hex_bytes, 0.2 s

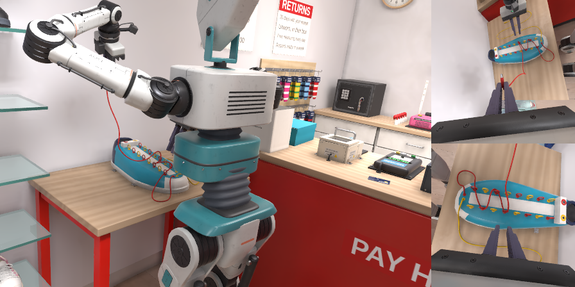R -155 469 1538, -32 94 -13, -74 -15 66, 20. L -375 154 1301, -12 88 46, 68 41 -61, 7. Base. Camera 1357, 3 26 96, 100 -10 0

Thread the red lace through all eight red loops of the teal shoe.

800800800800800800D7376E8F8A027498057CCFF3800800800
